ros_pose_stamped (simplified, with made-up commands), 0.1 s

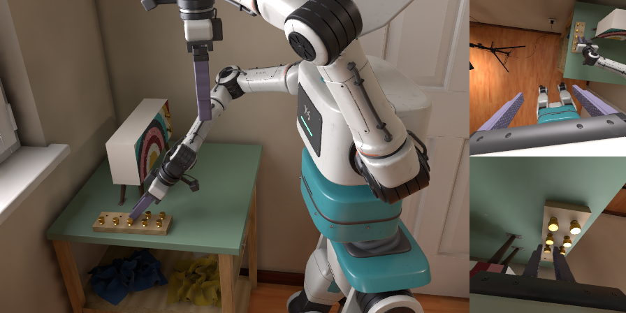R 598 -272 801, 63 -15 -76, 23 97 0, 28. L 372 28 1275, 0 0 -100, 0 -100 0, 128. Base. Camera 386 891 1630, -7 -87 -49, -99 10 -4
right_pose: {position: {x: 0.5985, y: -0.2716, z: 0.8013}, orientation: {x: 0.108, y: 0.932, z: -0.038, w: 0.343}}
right_gripper: {position: 0.0277}
left_pose: {position: {x: 0.3722, y: 0.0280, z: 1.2748}, orientation: {x: 1.000, y: 0.001, z: 0.000, w: 0.001}}
left_gripper: {position: 0.1280}
base: {forward: 0.0000, left: 0.0000, turn_left: 0.000}

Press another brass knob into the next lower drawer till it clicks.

right_pose: {position: {x: 0.5986, y: -0.2715, z: 0.7994}, orientation: {x: 0.108, y: 0.932, z: -0.038, w: 0.343}}
right_gripper: {position: 0.0000}
left_pose: {position: {x: 0.3719, y: 0.0279, z: 1.2751}, orientation: {x: 1.000, y: 0.001, z: 0.000, w: 0.001}}
